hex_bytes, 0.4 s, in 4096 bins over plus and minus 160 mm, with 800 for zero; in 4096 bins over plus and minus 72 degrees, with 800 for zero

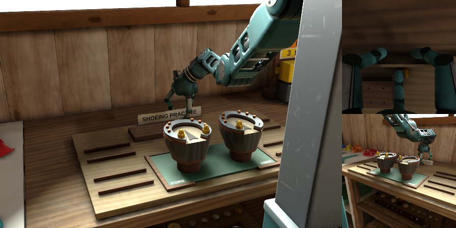R 43 500 1239, -9 97 21, 99 11 -13, 54, tips 0 -36 153, 30 18 152, -30 18 153. Base. Camera 1417, 0 38 92, 100 0 0

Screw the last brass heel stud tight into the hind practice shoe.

7FE8396537C779B801A4E8008148008008008008137F2800800800800
